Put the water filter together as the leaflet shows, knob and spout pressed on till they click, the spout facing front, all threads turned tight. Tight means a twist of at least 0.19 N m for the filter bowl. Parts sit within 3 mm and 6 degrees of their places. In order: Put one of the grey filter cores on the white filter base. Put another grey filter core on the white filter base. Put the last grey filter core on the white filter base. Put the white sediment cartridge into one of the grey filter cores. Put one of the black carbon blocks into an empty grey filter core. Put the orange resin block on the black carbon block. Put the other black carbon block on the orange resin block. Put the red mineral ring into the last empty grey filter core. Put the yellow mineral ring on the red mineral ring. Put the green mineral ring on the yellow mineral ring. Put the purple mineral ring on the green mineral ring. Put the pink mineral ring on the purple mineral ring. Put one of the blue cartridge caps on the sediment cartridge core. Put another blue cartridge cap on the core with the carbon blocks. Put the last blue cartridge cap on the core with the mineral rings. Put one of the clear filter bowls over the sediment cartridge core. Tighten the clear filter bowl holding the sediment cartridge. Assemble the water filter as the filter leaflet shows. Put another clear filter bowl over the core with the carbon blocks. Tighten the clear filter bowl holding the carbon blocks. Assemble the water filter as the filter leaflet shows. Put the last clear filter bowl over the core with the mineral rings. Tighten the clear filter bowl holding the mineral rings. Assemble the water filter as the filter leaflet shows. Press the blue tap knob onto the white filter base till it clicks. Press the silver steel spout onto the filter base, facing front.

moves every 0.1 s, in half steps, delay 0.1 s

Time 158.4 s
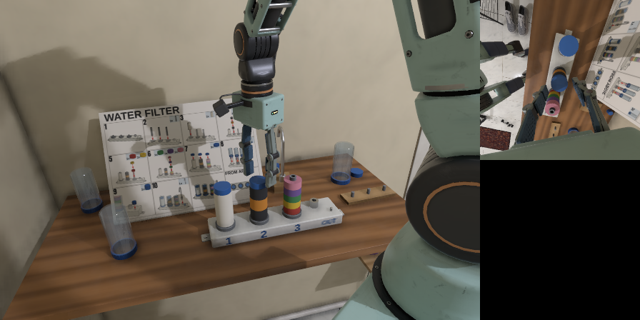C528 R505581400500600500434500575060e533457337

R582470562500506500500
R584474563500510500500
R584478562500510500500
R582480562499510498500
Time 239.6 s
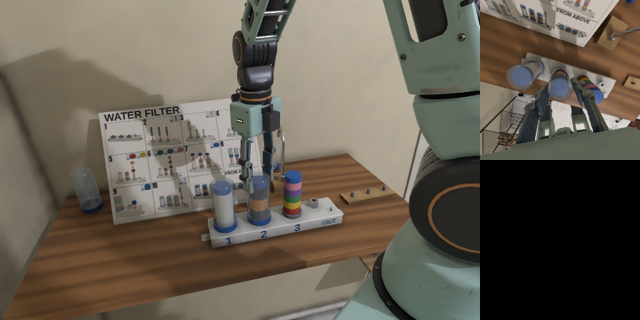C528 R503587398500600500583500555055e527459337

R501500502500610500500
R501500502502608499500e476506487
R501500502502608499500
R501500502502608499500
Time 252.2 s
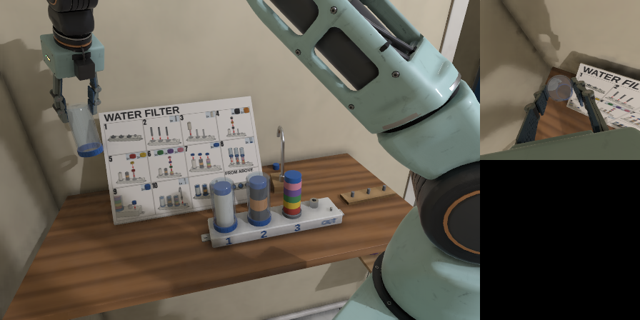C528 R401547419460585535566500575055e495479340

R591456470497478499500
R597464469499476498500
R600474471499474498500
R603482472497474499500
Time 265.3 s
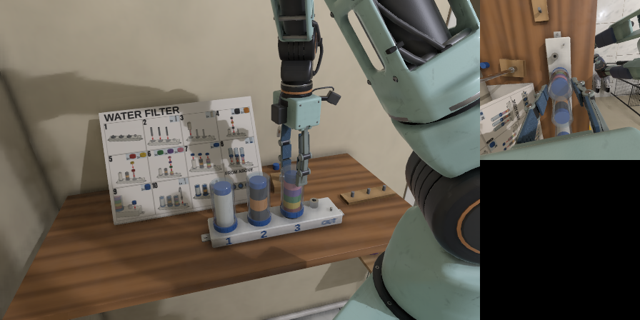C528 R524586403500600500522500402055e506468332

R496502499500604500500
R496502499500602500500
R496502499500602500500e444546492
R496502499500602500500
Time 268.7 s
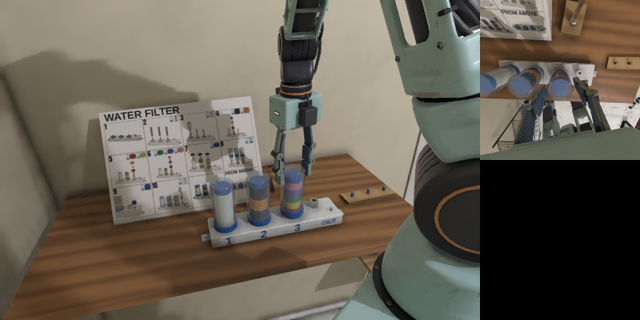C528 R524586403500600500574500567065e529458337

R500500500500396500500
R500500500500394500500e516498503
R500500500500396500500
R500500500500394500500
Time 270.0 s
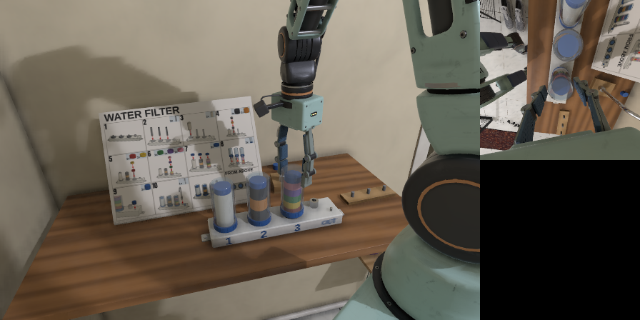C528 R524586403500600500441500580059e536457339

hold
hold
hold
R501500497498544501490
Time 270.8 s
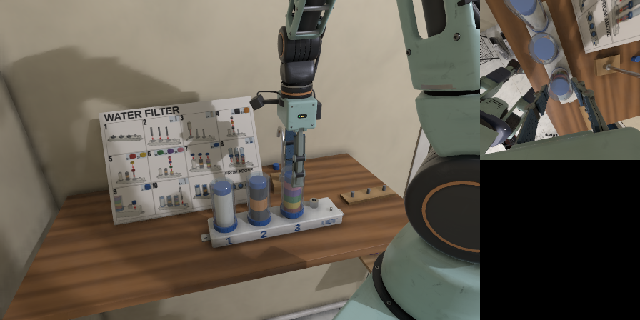C528 R524586403500600500507500600055e533457338

R501500497498604501500
R502500499498604501500
R502500499498604501500e472506493
R502500499498604501500
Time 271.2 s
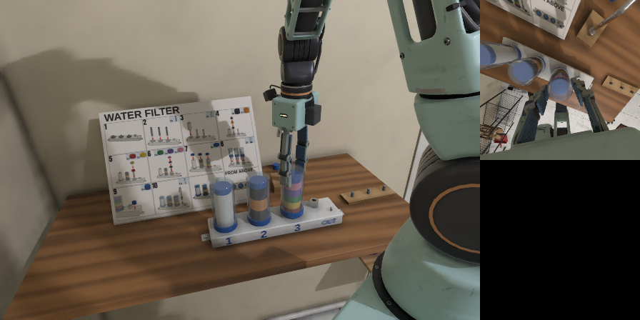C528 R524586403500600500576500565055e528458337

R502500499498602501500
R502500499498604501500
R502500499500604500500
R502500499500604500500e463514492
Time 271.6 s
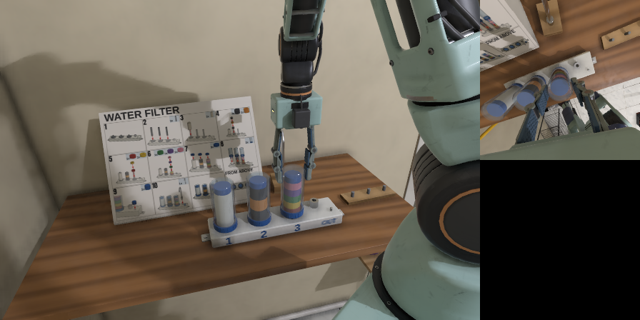C528 R523587403500600500600500502055e524460336

R502500499500604500500
R502500499500604500500
R504500499500602500500e454520491
R504500499500602500500
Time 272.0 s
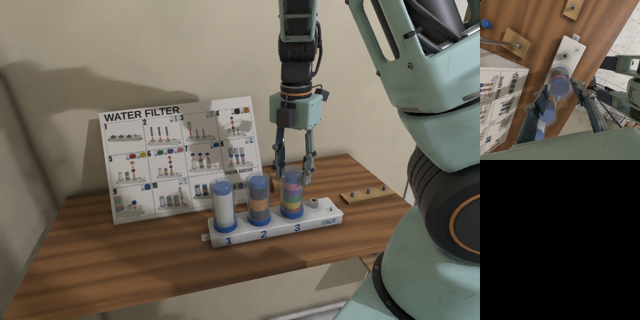C528 R523587403500600500566500425055e513464333

R504500499500604500500
R504500499500604500500e445532488
R504500499499604498500
R501500497499604498500
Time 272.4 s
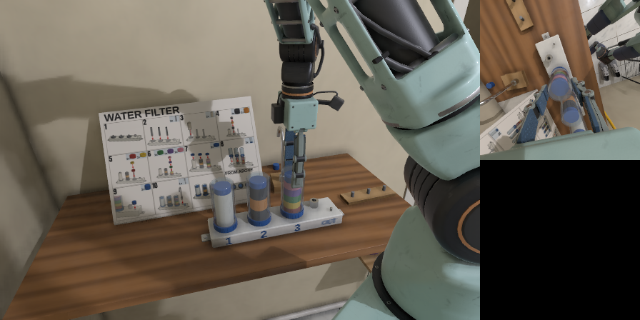C528 R524587403499600500503500400055e505468332

R503500497499602498500
R503500497499604498500
R501500497497604499500
R501500497497602499500e447554500
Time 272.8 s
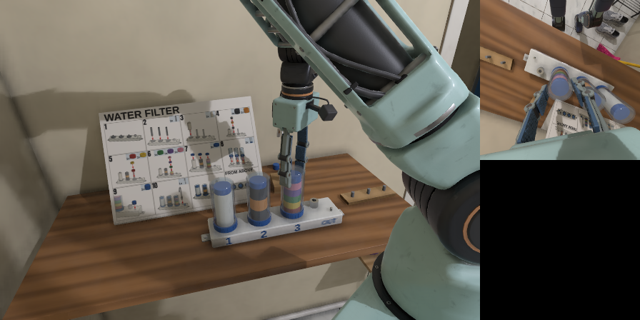C528 R524587403499600501431500427055e494477330

R501500497497602499500
R501500497497604499500
R501500497498596501500
R501500497498560501500
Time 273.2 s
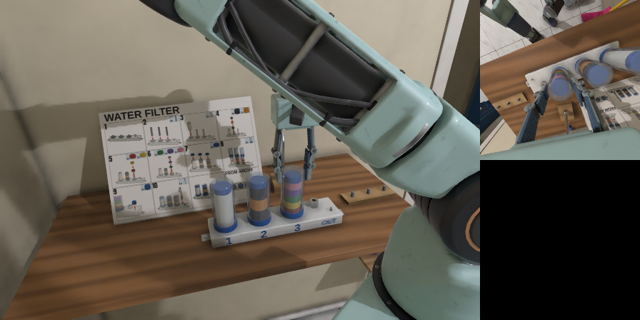C528 R524587403500600501400500496055e484487330

R501500497498522501500
hold
hold
R501500497498498501510
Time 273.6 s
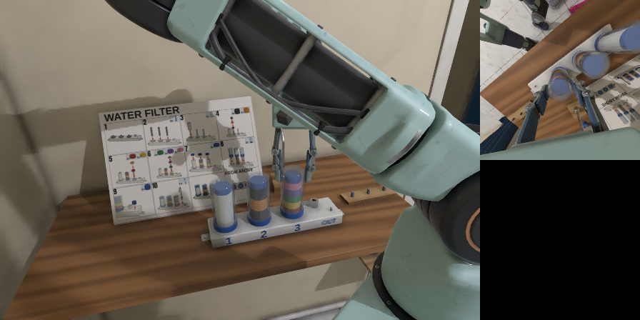C528 R524587403500600501401500514055e481491330

hold
hold
hold
hold
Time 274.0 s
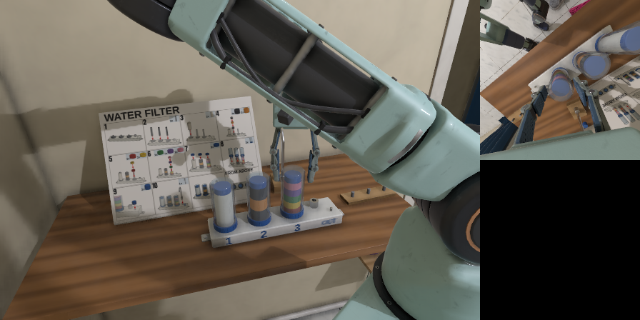C528 R524587403500600500401500514065e482491330

hold
R500500500500458500500
R500500500500414500500e525466498
R502500499502398499500
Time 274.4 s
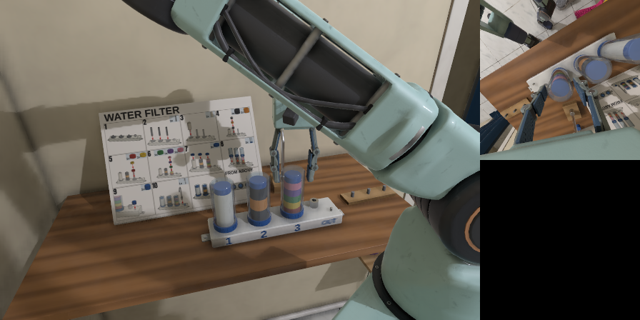C528 R524587403500600500402500482065e484487330

R500500500502398499500
R500500500500398500500
R501500502500398500500
R501498502500400500500
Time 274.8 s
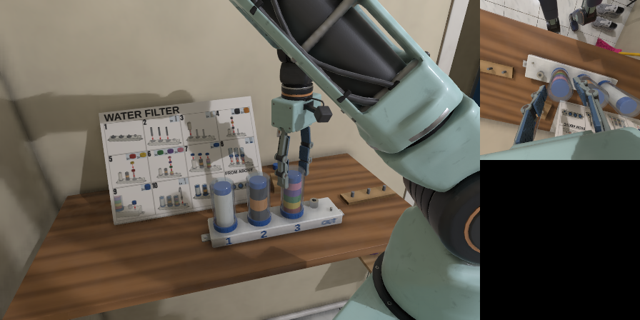C528 R524587403500600500442500419065e494477331

R500498500500398500500e544462504
R500500500500398500500
R500500500500398500500
R500500500500400500500
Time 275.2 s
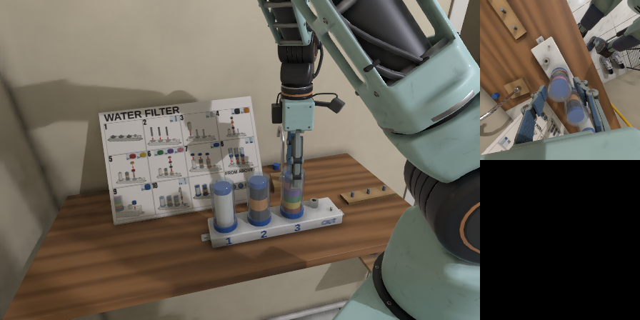C528 R524587403500600500506500400065e501471332

R500500500500400500500
R500500500500398500500e547476507
R500498500501398502500
R500498500501400502500
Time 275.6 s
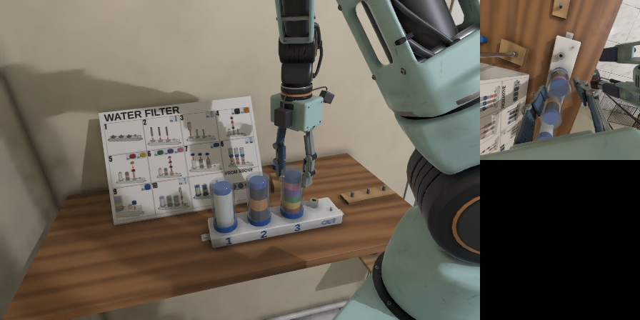C528 R524587403500600500580500440065e515463334

R503500501500400500500
R501500502500398500500e531488508
R500500500500400500500
R500500500500398500500
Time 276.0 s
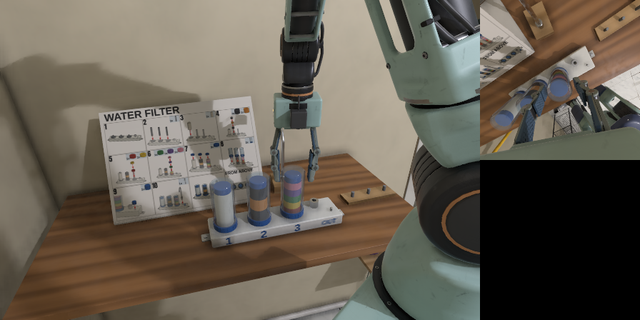C528 R524587403500600500599500512065e523460336

R500500500500398500500
R500500500500400500500
R500500500500400500500
R500500500500400500500
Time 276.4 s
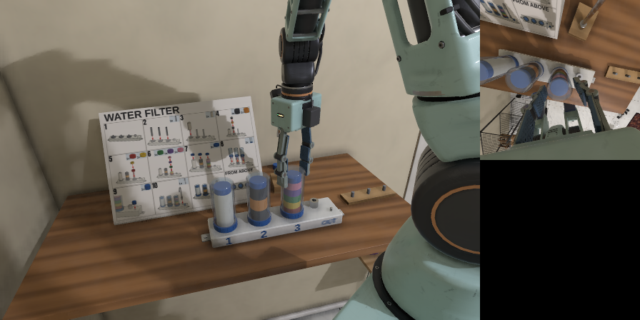C528 R524587403500600500563500578065e529458338

R500498500500398500500
R500500500500398500500e514496504
R500500500500398500500
R500500500500398500500
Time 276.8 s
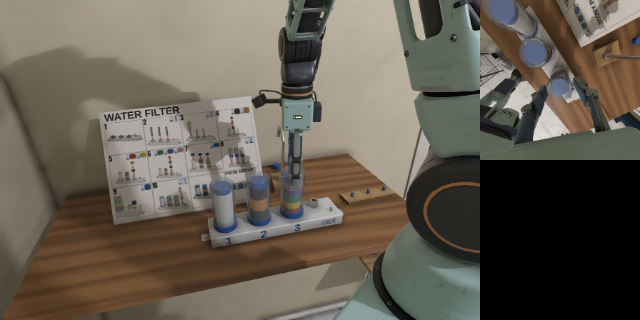C528 R524587403500600500490500599065e533458339

R500500500500406500500
R500500500500440500500
hold
hold
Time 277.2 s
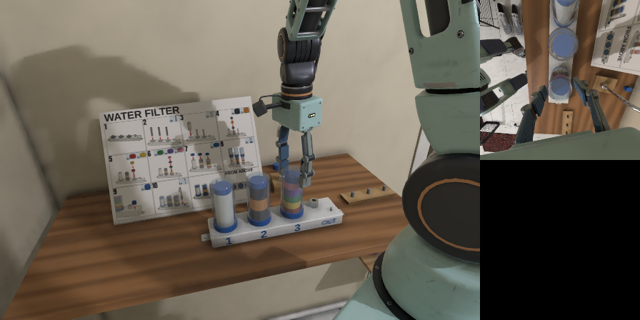C528 R524587403500600500447500585065e536457339

hold
R500500500500500500483
hold
hold
hold
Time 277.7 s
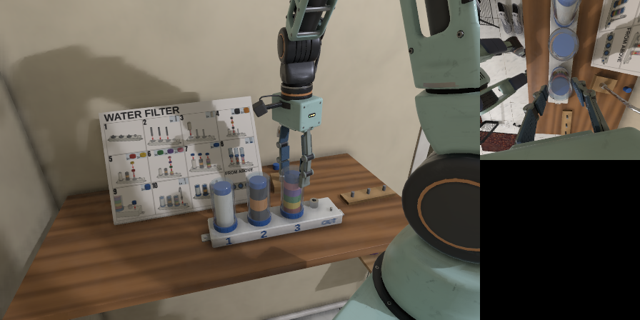C528 R524587403500600500447500585056e536457339

hold
hold
R502500499500500500490
hold
hold
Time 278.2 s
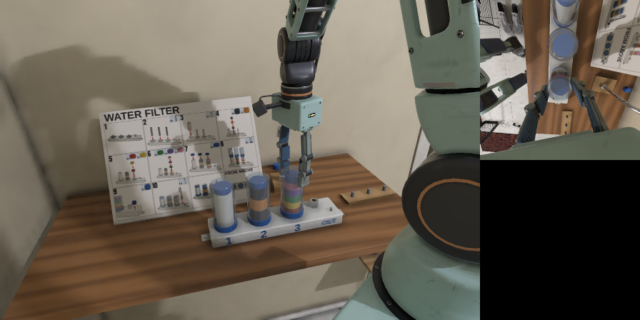C528 R524587403500600500447500585055e536457339

hold
hold
R502500499500544500500
R502502499500588500500
R500502500500602500500e479504495
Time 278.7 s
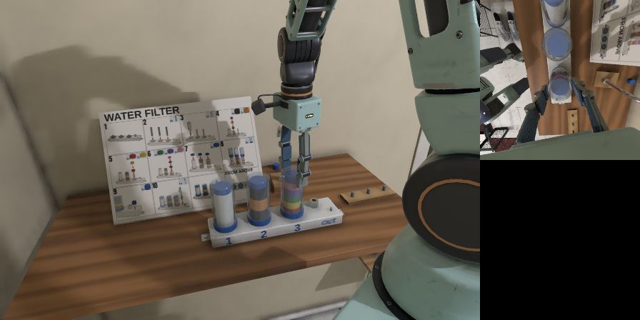C528 R524587403500600500477500597055e534457339

R500502500500604500500
R500502500500604500500
R500502500500604500500
R501502502500604500500e473506495
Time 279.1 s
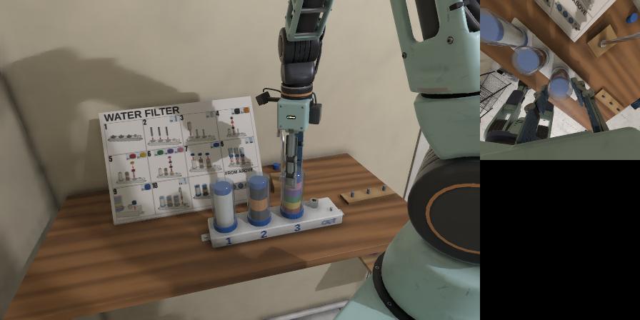C528 R524587403500600500552500585055e530458338

R501502502500604500500
R501502502500604500500
R501502504500602500500
R501502504500602500500e466512493
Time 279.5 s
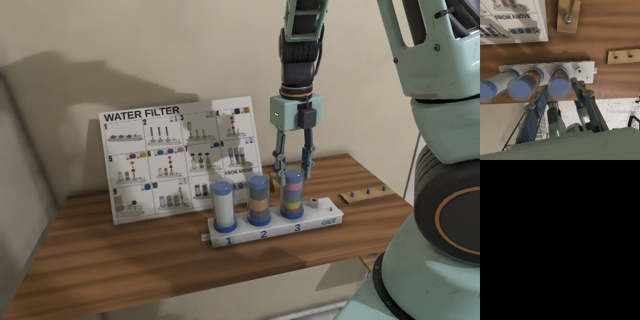C528 R524587402500600500597500524055e525460336

R501502504500604500500
R503502503500604500500
R503502503500604500500e457516492
R503502503500604500500
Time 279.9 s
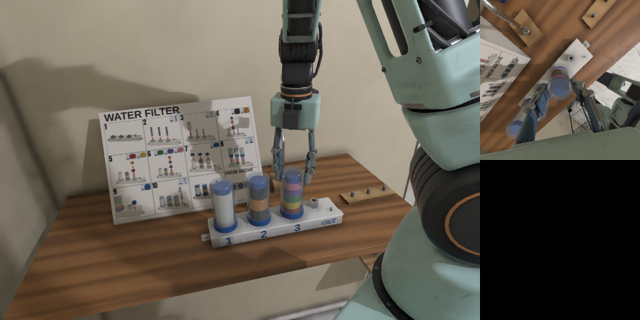C528 R523587402500600499590500457055e519462335

R505502502500604500500
R505502502499604498500
R505502502501604497500e443532490
R505502502499604498500
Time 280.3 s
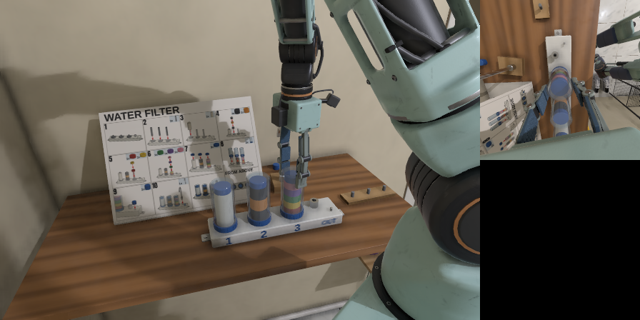C528 R523587403499600500534500406055e509466333

R505502502499604498500
R506502500499604498500e440544492
R506502500499602496500
R506502500497604497500
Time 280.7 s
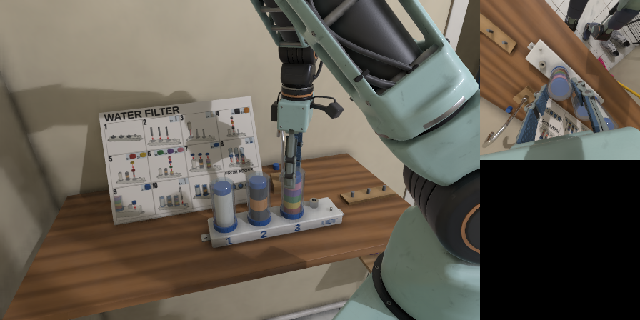C528 R523587403498600501457500409055e498473331

R506502498497604499500
R506502498497604499500
R504502499497604499500
R503502497497604499500e458554502
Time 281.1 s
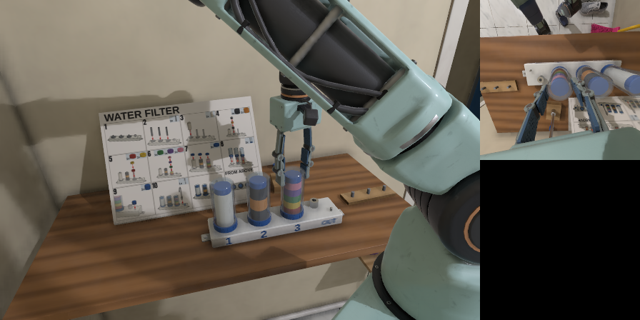C528 R524587403500600501403500475055e485486330

R503502497498596501500
R503502497498560501500
R501502497498522501500
hold
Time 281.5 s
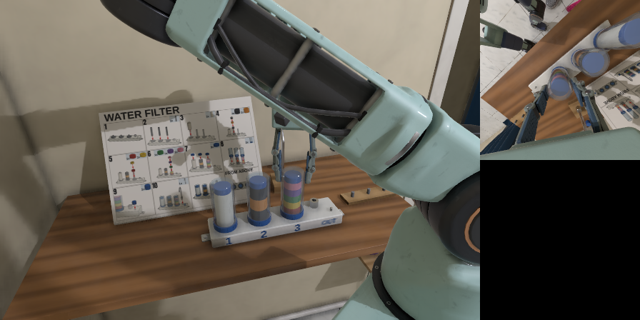C528 R524588403500600501402500521055e481492331

hold
R501502497498500501510
hold
hold
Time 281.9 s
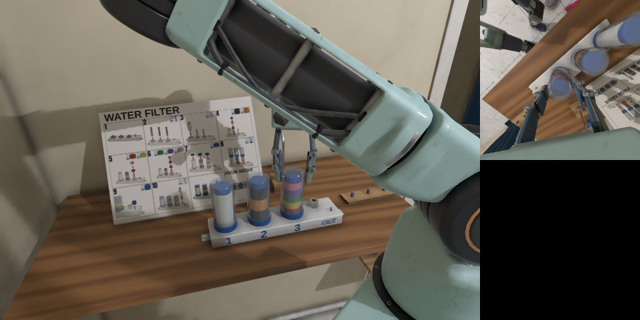C528 R524588403500600500402500522064e481492331

hold
hold
hold
R500500500500456500500
R500500500500414500500e525464498
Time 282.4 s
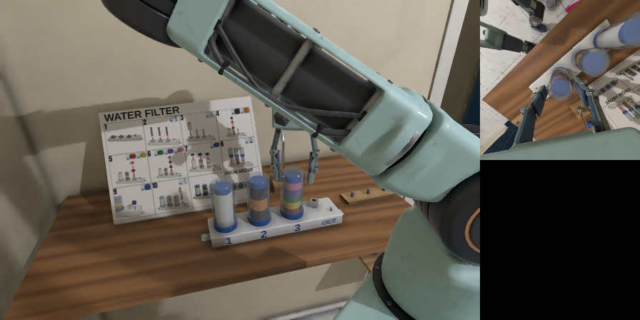C528 R524588403500600500402500518065e482491331

R500498500500398500500
R500498500500398500500
R501500502500398500500
R503500501500398500500e541458502
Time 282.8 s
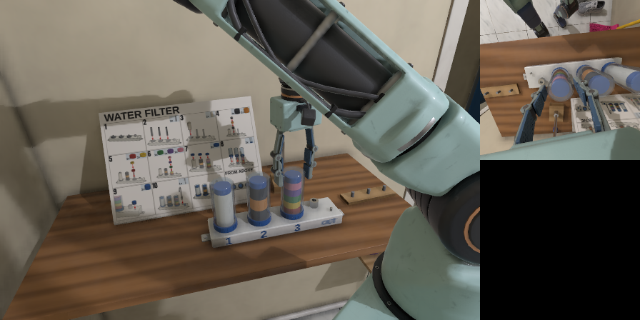C528 R524588403500600500411500454065e488483331

R500500500500398500500
R500500500500398500500
R500498500501398502500e546460505
R500498500501400502500
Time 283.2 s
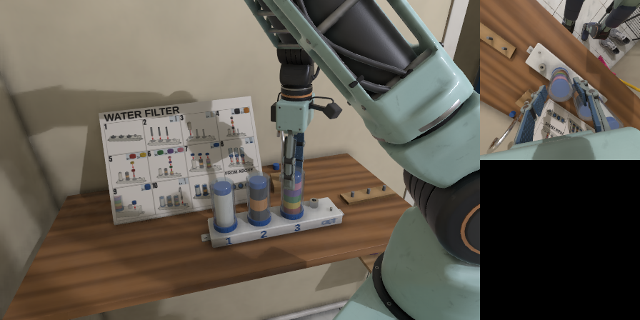C528 R524588403500600500479500402065e500472332

R499500498500398500500
R500500500500398500500
R501500502500400500500
R501500502500400500500
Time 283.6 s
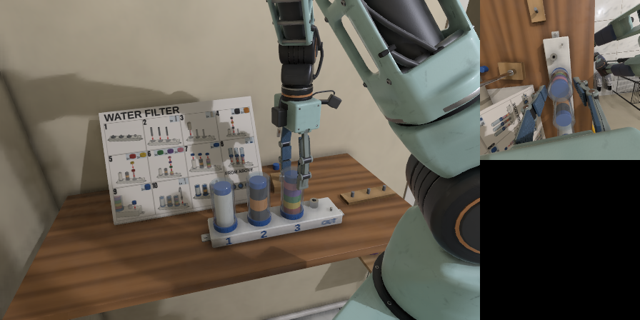C528 R524588403500600500553500415065e511465334

R500500500500398500500e541480507
R500500500500406500500
R500500500500442500500
R500498500501480502500
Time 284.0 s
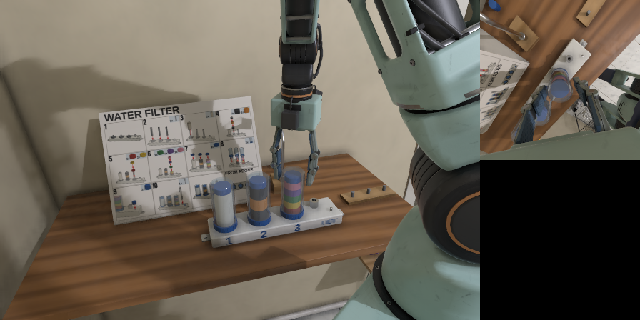C528 R524588403500600500595500470065e519462336

hold
hold
R500500500500502500483
hold
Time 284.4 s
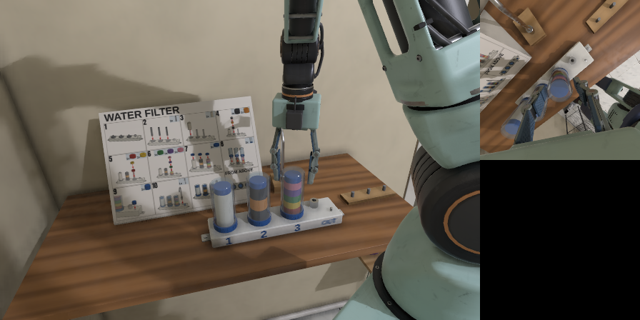C528 R524588403500600500597500474065e519461336

hold
hold
hold
hold
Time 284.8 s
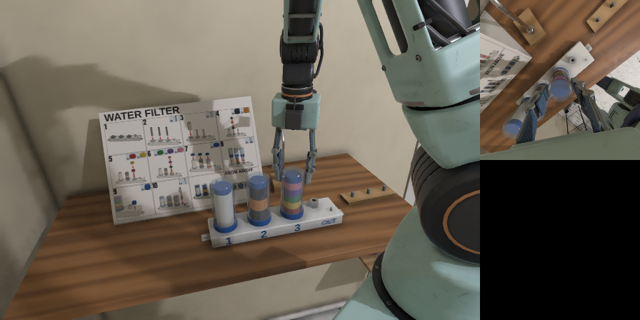C528 R524587403499600500596501474055e519461336

hold
R502502499499500498490
hold
hold
hold
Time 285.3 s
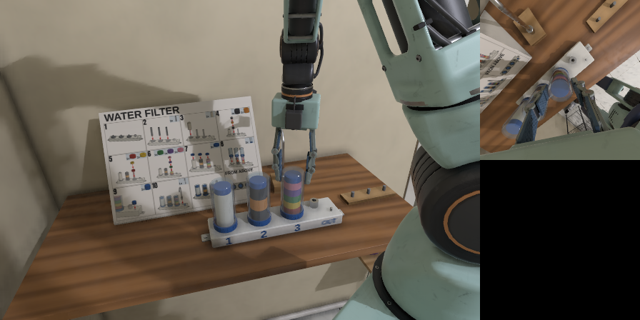C528 R524587403499600500596501474055e519461336

hold
R502502499499540498500
R502502499499580498500e463516492
R502502499499594498500
R502502499499596498500
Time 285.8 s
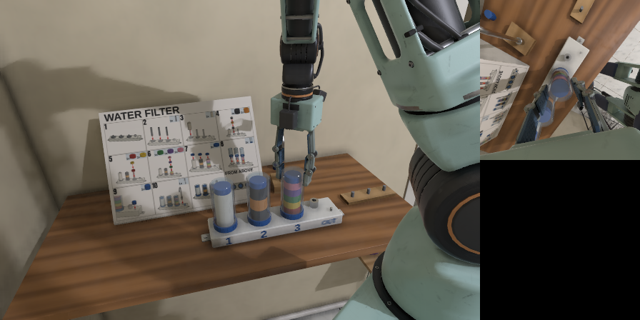C528 R524588403499600500574501433055e514464334

R502502499499596498500e449528493
R501502502499594498500
R501502502499596498500
R501502502499594498500
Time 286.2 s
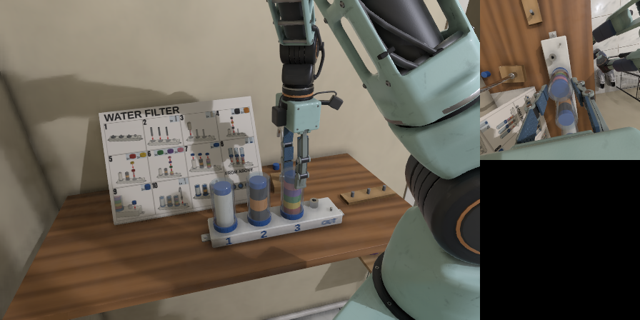C528 R524588403499600501512501401055e504469332

R501502502497596499500e444542497
R501502502497594499500
R499502504497596499500
R499502504498594501500
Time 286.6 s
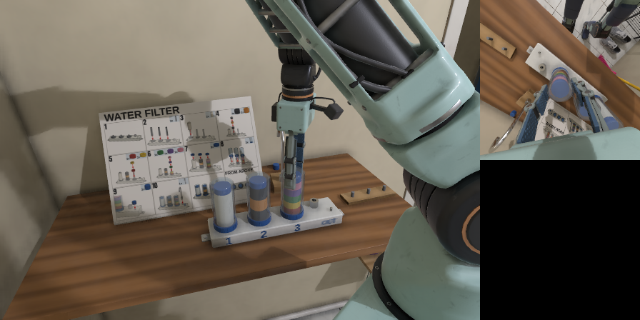C528 R524588403500600501444500417055e494477331

R499502504498582501500
R501502504498568501500
R502502506500554500500e474530505
R502502506500542500500
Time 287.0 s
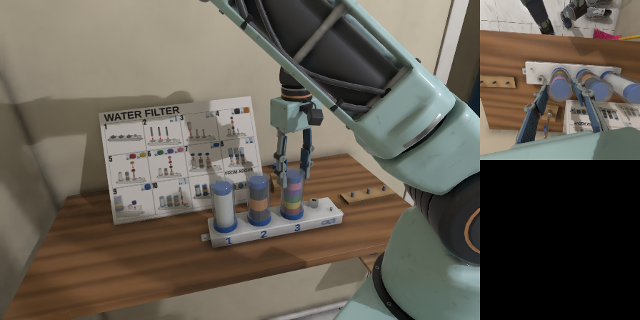C528 R524588402500600500411500455055e487484331

R502502506500528500500
R501502504500520500500
hold
hold
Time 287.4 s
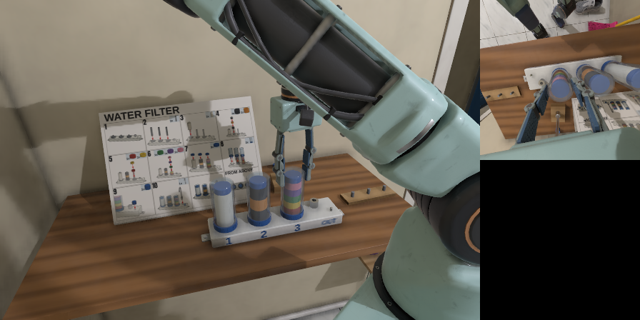C528 R524588402500600500406500467054e486486331

R502502506502506499512
hold
hold
hold
